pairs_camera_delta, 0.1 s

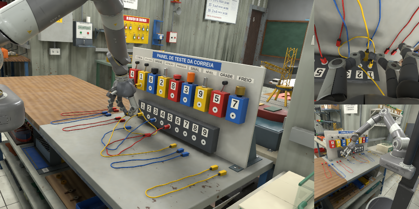R -140 35 1212, 8 85 53, -78 -28 56, 7, tips 0 -16 174, 30 95 176, 0 14 176, -30 95 176. Base. Camera 467, 9 -96 -27

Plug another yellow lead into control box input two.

position x=+35 y=+20 z=+35 rotation rx=+1.6 ry=+1.7 rz=+0.0 grip=-7 thumb thumb_x=+0 thumb_y=+28 thumb_z=-15 index index_x=+0 index_y=+0 index_z=+0 middle middle_x=+0 middle_y=-41 middle_z=-25 ring ring_x=+0 ring_y=+0 ring_z=+0 | base forward=+0 left=+0 turn_left=+0.0
